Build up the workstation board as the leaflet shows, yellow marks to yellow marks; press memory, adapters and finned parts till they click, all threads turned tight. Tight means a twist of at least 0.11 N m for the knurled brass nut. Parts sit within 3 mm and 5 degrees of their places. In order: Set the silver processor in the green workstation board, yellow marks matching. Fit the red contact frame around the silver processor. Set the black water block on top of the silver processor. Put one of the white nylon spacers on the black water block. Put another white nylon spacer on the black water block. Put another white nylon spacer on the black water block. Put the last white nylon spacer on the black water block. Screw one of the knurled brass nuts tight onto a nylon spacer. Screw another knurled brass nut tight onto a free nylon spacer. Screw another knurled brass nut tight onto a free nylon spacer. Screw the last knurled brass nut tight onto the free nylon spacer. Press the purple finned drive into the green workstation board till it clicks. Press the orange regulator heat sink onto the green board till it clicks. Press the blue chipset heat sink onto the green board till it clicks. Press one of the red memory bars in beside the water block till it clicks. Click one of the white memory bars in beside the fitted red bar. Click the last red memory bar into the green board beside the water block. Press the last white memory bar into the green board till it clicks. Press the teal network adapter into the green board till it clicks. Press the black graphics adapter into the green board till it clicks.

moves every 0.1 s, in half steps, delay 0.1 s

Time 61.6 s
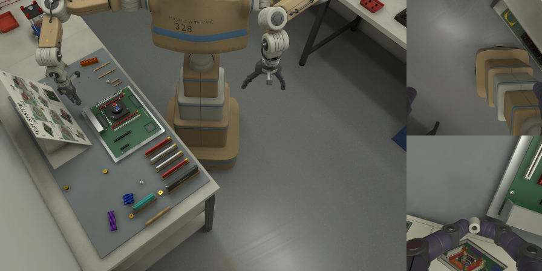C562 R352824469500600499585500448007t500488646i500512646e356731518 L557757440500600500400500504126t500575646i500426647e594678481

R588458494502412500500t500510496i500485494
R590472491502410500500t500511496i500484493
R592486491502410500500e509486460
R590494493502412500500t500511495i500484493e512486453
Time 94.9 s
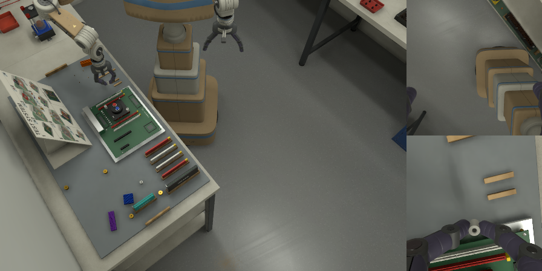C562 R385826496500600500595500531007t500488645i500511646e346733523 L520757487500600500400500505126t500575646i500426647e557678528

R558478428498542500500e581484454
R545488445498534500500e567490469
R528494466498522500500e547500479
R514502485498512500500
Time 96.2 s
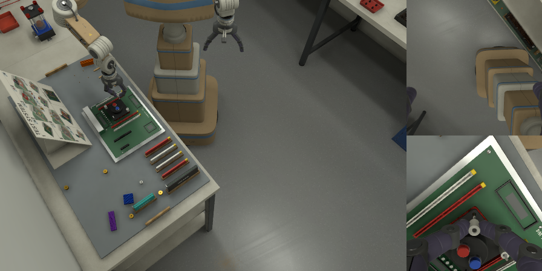C562 R399823477500600500600500495007t500488645i500511646e366730512 L521757487500600500400500505126t500575646i500426647e558678528

hold
R498498502
R498500502
R498504502502500498500
R500506502
R501508504500500500500
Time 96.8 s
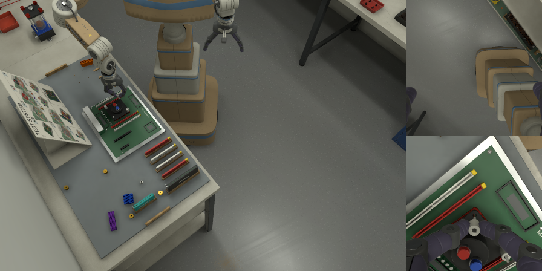C562 R399824477501600501600499495007t500488645i500511646e365731512 L520757487500600500400500505126t500575646i500426647e558678528

R501508504
R501508504
R498508502
R498508502
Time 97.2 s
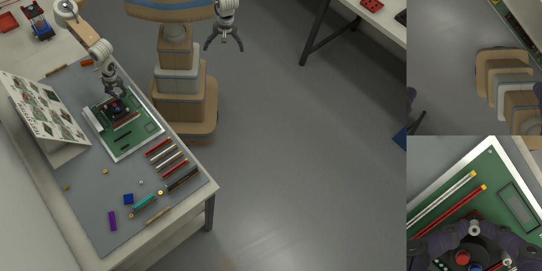C562 R399826477500600500600500495007t500488645i500511646e366732512 L521757487500600500400500505126t500575646i500426647e558678528

R498508502
R499508504
R501508504
R500510502
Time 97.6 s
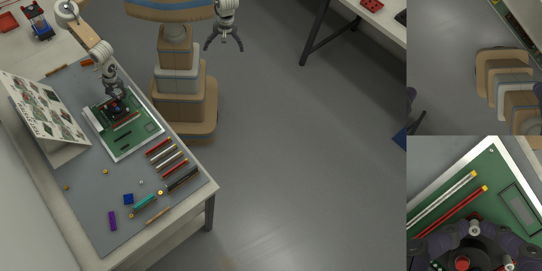C562 R399828477500600500600500495007t500489645i500511646e366734512 L521757487500600500400500505126t500575646i500426647e558678528

R498510502
R498508502
R501508504
R501506504
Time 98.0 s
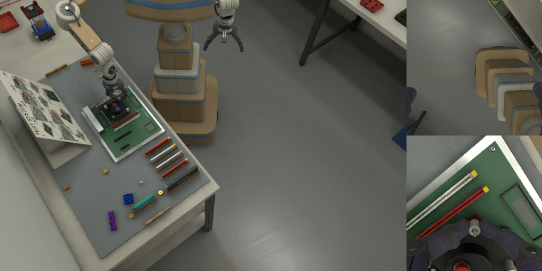C562 R399830477500600500600500495006t500489645i500511646e367735512 L521757487500600500400500505126t500575646i500426647e558678528

R500496502
Rt500509497i500484493
hold
R499498504
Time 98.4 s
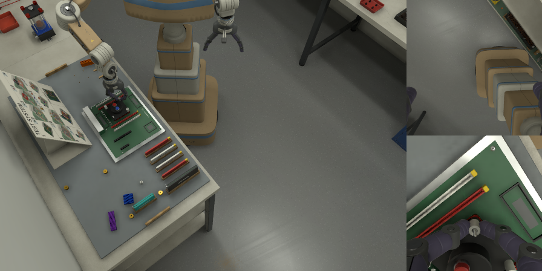C562 R399830477500600500600500495007t500489645i500511646e367735512 L520757487500600500400500505126t500575646i500426647e558678528

hold
hold
R501498504t500506498i500490496
Rt500501500i500498500
Rt500498500i500502500
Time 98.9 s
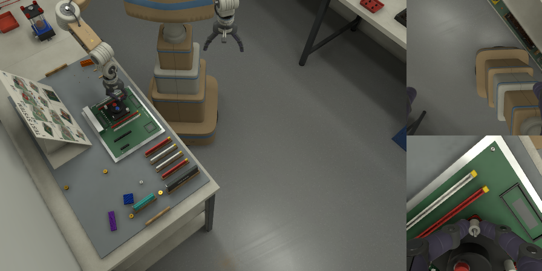C562 R399830477500600500600500495007t500488646i500511646e367735512 L521757487500600500400500505126t500575646i500426647e558678528

Rt500496500i500504500
hold
hold
Rt500498500i500502500
Rt500498500
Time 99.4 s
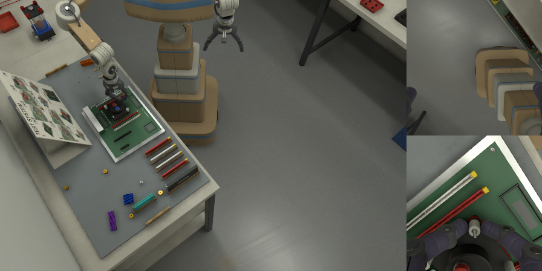C562 R399830477500600500600500495015t500484646i500516646e367735512 L520757487500600500400500505126t500575646i500426647e558678528

R498492502
R498484502i500501500
R500470502
R500458502
R499452504t500497500i500503500e499466496
